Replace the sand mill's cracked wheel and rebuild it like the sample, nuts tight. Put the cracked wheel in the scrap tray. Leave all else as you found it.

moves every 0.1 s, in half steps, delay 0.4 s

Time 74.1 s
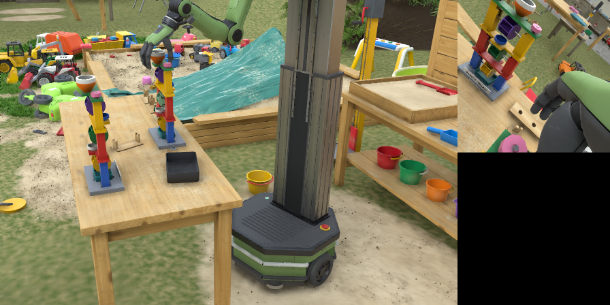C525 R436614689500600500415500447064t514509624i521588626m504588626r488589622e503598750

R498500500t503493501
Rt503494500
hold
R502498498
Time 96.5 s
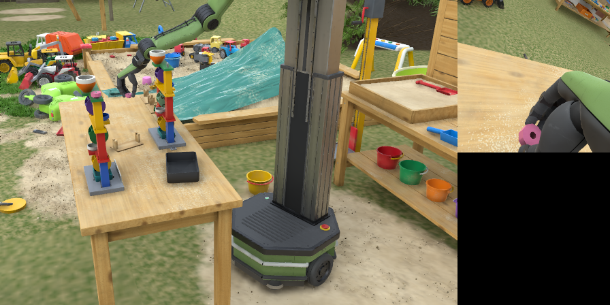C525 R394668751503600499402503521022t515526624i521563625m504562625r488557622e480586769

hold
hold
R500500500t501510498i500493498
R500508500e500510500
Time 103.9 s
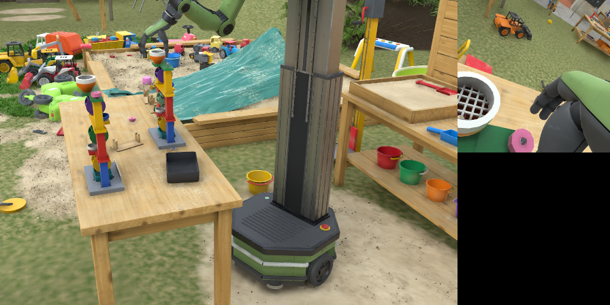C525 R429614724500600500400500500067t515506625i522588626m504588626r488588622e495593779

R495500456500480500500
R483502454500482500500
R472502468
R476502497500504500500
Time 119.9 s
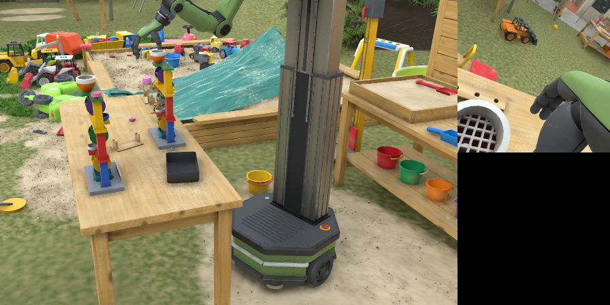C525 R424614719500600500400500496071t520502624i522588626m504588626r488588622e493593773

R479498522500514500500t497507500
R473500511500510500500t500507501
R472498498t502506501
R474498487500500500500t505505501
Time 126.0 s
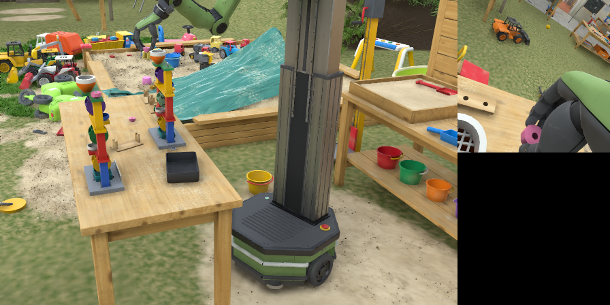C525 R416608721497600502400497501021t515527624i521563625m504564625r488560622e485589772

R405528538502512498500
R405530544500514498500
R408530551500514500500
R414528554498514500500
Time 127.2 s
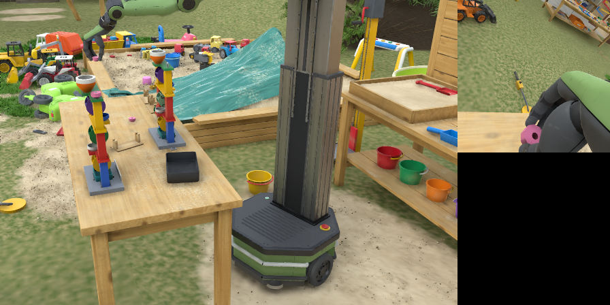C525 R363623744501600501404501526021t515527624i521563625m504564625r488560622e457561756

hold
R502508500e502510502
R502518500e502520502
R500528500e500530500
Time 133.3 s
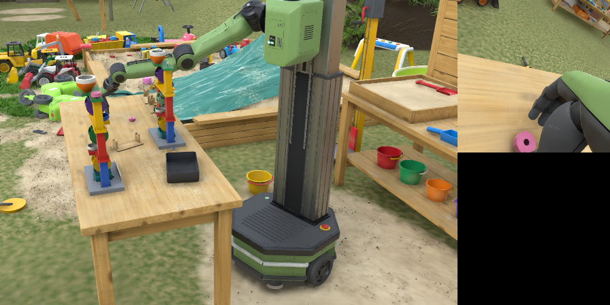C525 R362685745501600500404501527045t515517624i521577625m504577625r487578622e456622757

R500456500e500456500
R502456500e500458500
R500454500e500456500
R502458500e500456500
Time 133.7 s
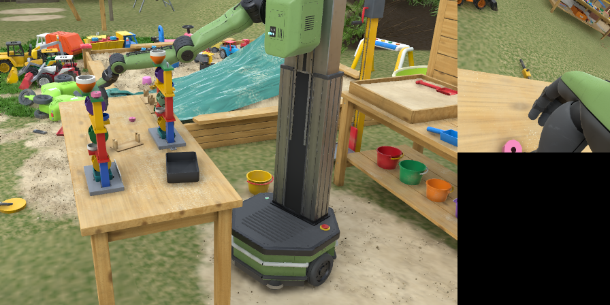C525 R362675745501600501404500528045t515517624i521577625m504577625r487578622e456613757

R500456500e500454500
R500454500e500456500
R500454500e500458500
R500458500e500458500
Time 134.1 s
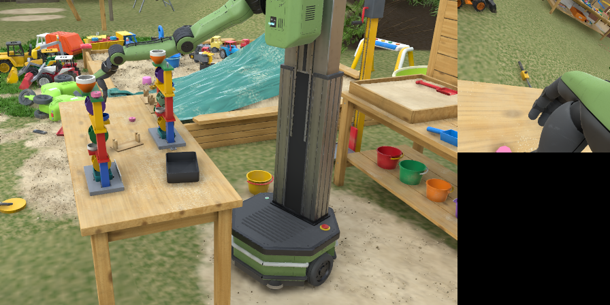C525 R362666745501600501404500528045t515517624i521577625m504577625r487578622e456604757

R502458500e500458500
R500454498e500456500
R500456500e500456500
R500456500e500458500
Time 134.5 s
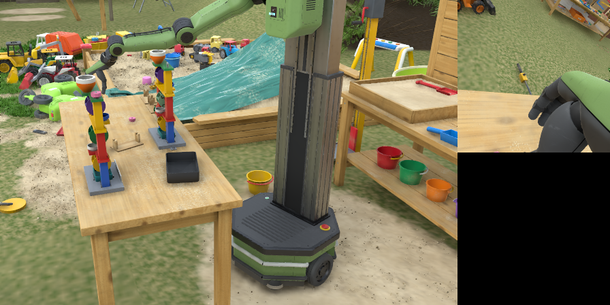C525 R362656745501600501404500528045t515517624i521577625m504577625r487578622e456595757

R502460500e500458500
R502456500e500456500
R502454500e500454500
R500452500e500454500
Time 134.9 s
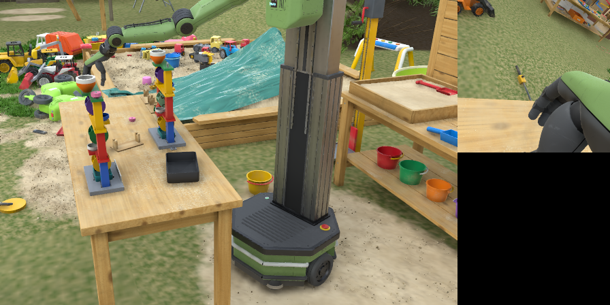C525 R362648745501600500404500528045t515517624i521577625m504577625r487578622e456588757

R500452500e500456500
R500454500e500456500
R500456500e500456500
R500458500e500456500
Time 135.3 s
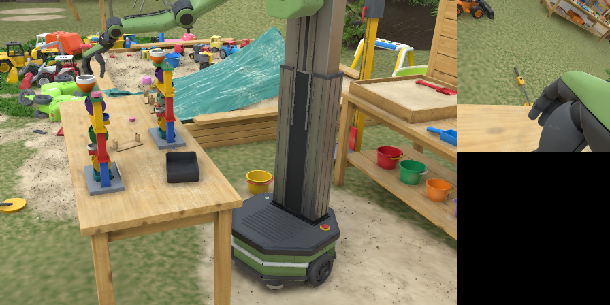C525 R362638745501600501404500528045t515517624i521577625m504577625r487578622e456576757

R500462498e500456498
R500470498e499456496
R502480500e500470498
R500488500e500486500
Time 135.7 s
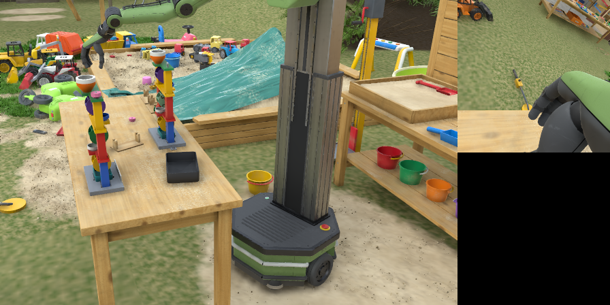C525 R362629746501600500404500528045t515517624i521577625m504577625r487578622e456567757

R500498500e500496500
hold
hold
hold
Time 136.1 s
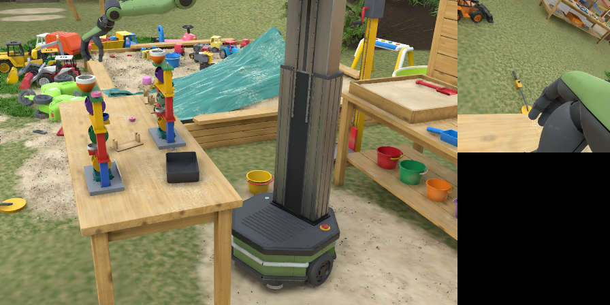C525 R362623745501600500404501527045t515517624i521577625m504577625r487578622e456561756

R509492487502498498500t500495500i500505500m500505500r500505500
R520486473505494497500t500487500i500513500m500513500r500513500
R533476456507488495500t500479500i500520500m500520500r500520500
R544468444509484494500i500516500m500516500r500516500
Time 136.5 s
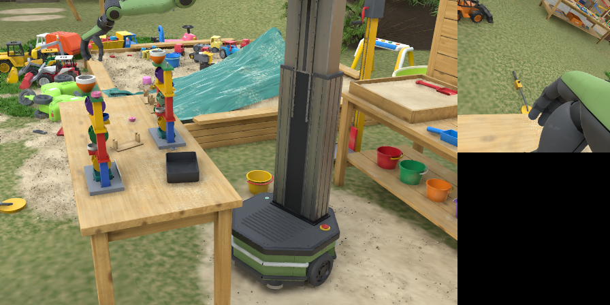C525 R362623745501600500404501527045t515517624i521577625m504577625r487578622e456560756

R558460434509480494500
R569456432509478496500
R579452432507478497500
R583452435504478499500
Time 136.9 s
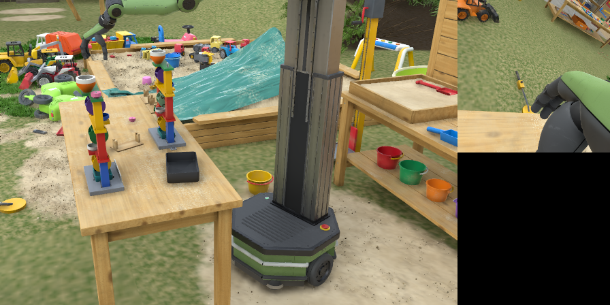C525 R368619738504600505402502520084t515497625i521596625m504596626r487597622e460567757

R586454440502476498500
R589458443502476500500
R593462445500476500500
R596466450498478500500
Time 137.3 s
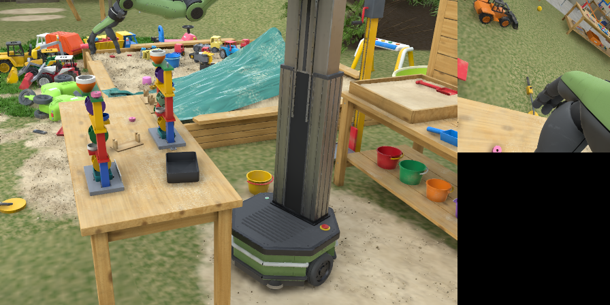C525 R384609725504599511400503505089t515494624i521599625m504599625r487599622e467576758

R599474453496478499500
R599484457494478499500
R593494462494480499500
R586502467492482498500
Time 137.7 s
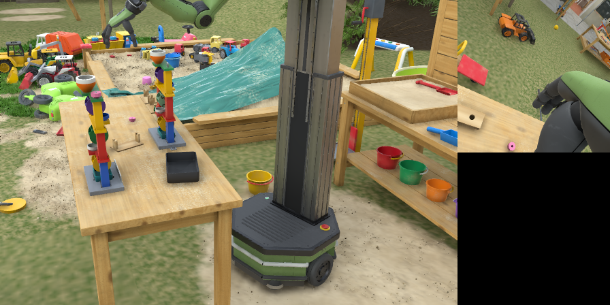C525 R403601714501599511401502488089t515495624i521599625m504599625r487599622e475583758

R579508471493484496500
R573512474493486496500
R561512480493488496500
R546510485495492497500
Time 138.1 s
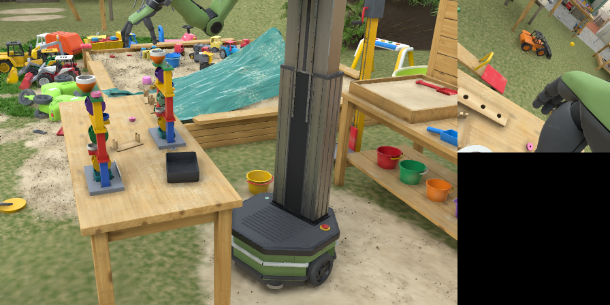C525 R422599707499600507404501473089t515495624i521599625m504599625r487599622e486590758

R526506491
hold
hold
R498500498500500500500
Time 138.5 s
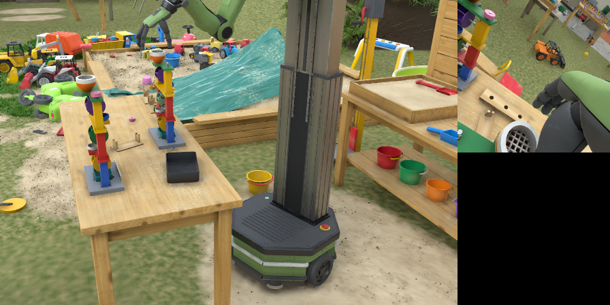C525 R435602703501600503406502465089t515495624i521599625m504599625r487599622e495595757

R500500498
R500510500
R500524500500498500500
R500538500
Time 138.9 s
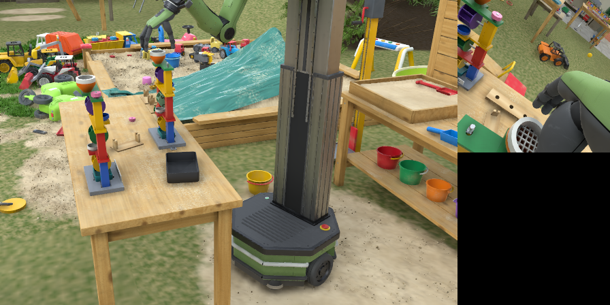C525 R436602702502600502406502465089t515495624i521599625m504599625r487599622e496596757

R500544500498500500500
R500548500
R500544500498500500500
R502538500498500500500
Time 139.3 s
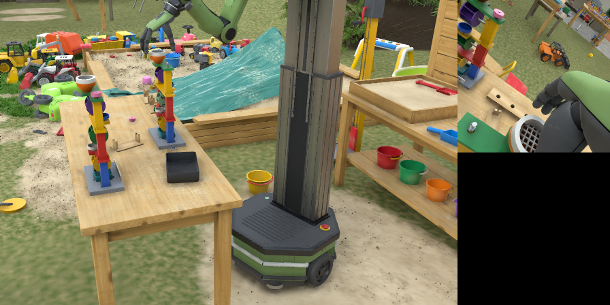C525 R436606702502600502407502464089t515495624i521599625m504599625r487599622e498596758

R500528500
R500516500
hold
hold
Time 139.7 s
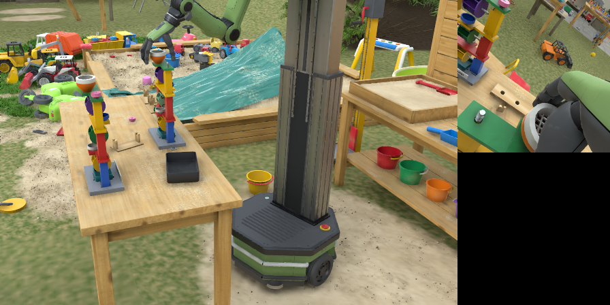C525 R436616702502600501407502464089t515495624i521599625m504599625r487599622e502598761

hold
Rt500509500i500491500m500492500r500493500
Rt500512500i500488500m500488500r500489500
Rt500511500i500488500m500488500r500490499
Rt500511500i500488500m500488500r500489500
Rt500511500i500488500m500488500r500488500
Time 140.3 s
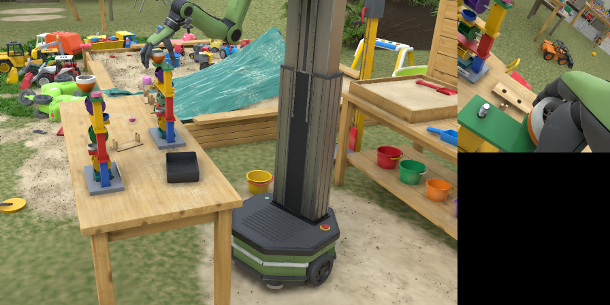C525 R436618702502600500407502464088t515495624i521598625m504598625r487599622e502598762

Rt500510500i500494500m500493500r500488500
Rt500497500i500499500m500495500r500495500
Rt500503500i500497500m500499500r500499500
Rt500513499i500493499m500497499r500499500
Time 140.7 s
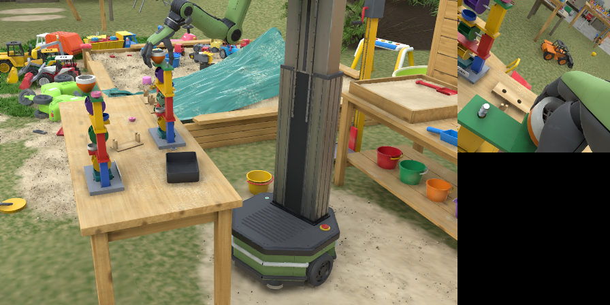C525 R436618702502600500407502464057t515510625i521582625m504582625r487584622e502598762

Rt501523497i500489498m500496498r500497499
Ri500489498m500495498r500496499
Rt501523496i499487498m500493499
hold
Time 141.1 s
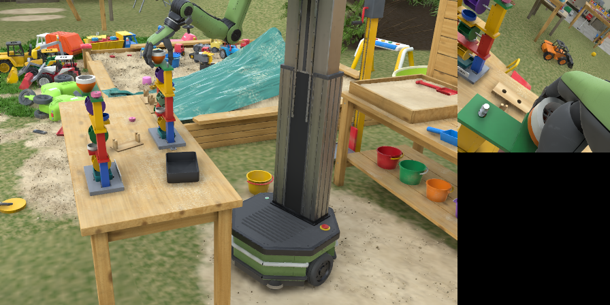C525 R436618702502600500407502464053t515510625i521578626m504578626r487577622e502598762

hold
Ri500487498
hold
hold
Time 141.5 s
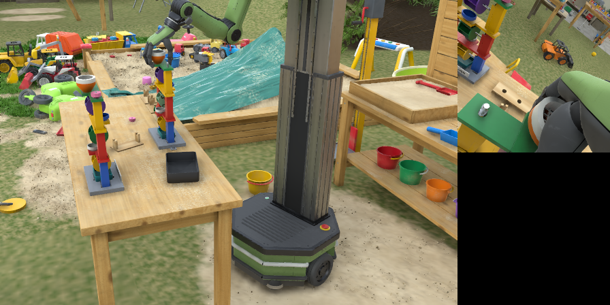C525 R436618702502600500407502464050t515512624i521577625m503577625r487577621e503598762

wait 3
R500496500
R500488500e502488502
R500482500e502482502
R500486500e502484502
hold
hold
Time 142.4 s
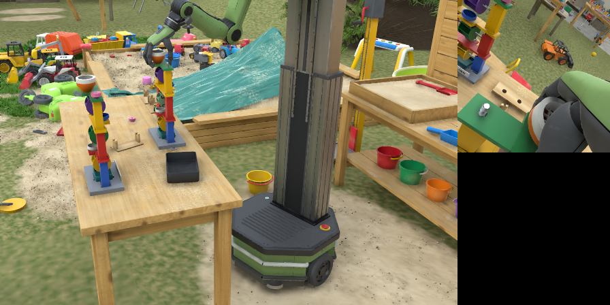C525 R436617702502600500407502464050t515512624i521577625m503577625r487577621e502598762

hold
hold
hold
R500492500
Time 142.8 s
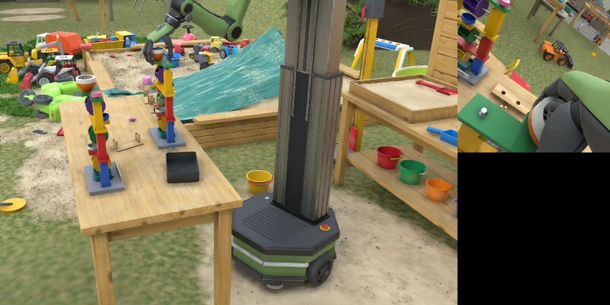C525 R436615702502600500407502464050t515512624i521577625m503577625r487577621e503596762

R500480500e500482500
R500466498e502466500
R500464498e502462500
R502478500e502476502
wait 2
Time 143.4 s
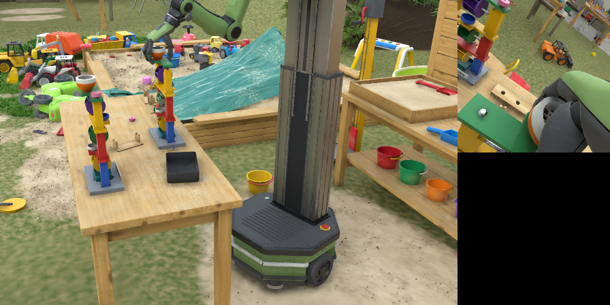C525 R436612702502600500407502464050t515512624i521577625m503577625r487577621e502592762

hold
hold
hold
R484496499500502502500t499523496m501493498
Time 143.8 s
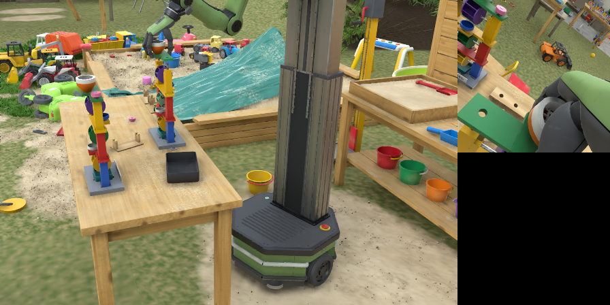C525 R436609702502600500407502464050t515512624i521577625m503577625r487577621e503589762

R466494497500506502500
R443496499500510502500
R428502502502514502500
R414514511500518502500
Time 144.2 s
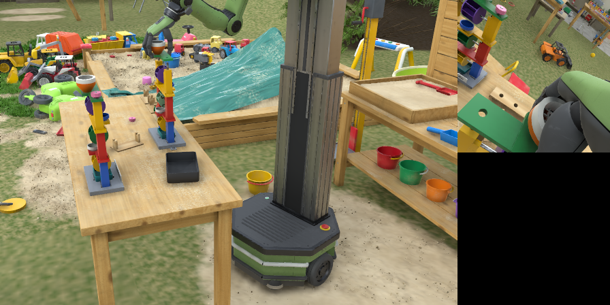C525 R435609702502600500407502464050t515512624i521577625m504577625r487577621e502589762

R408530522500522502500
R413550535500522502500
R421564547500522502500
R435574558500520500500
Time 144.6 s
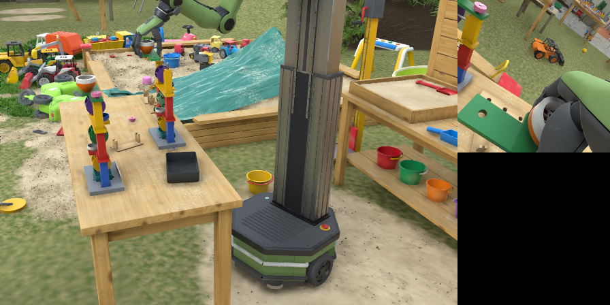C525 R421609703501600500404501473050t515512624i521577625m504577625r487577621e493585759

R444578564500518500500
R455582570502518500500
R462580576502518500500t501523496r501497500
R470578580502518498500
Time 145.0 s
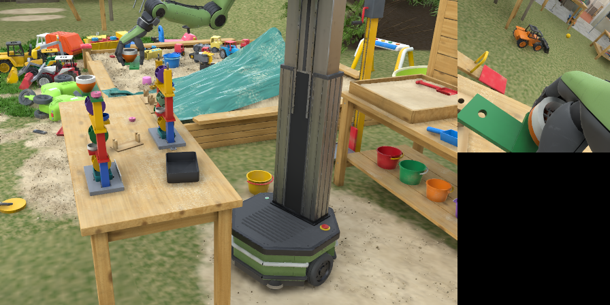C525 R406620710501600500401501487050t515512624i521577625m504577625r487577621e487582760

R475576583502518498500
R482574586500518498500
R488570587500518500500
R495564583500516500500
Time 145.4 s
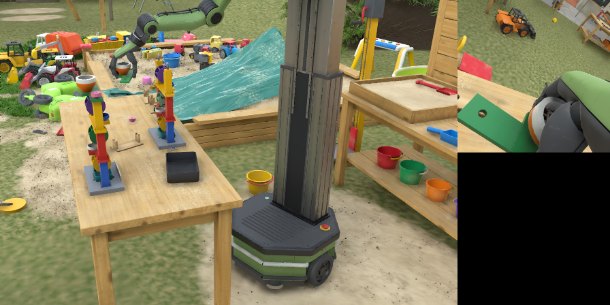C525 R396639726502600501400502501050t515512624i521577625m504577625r488577622e482579764

R499556575498514502500
R502544560498512502500
R504530542498508502500
R501514523
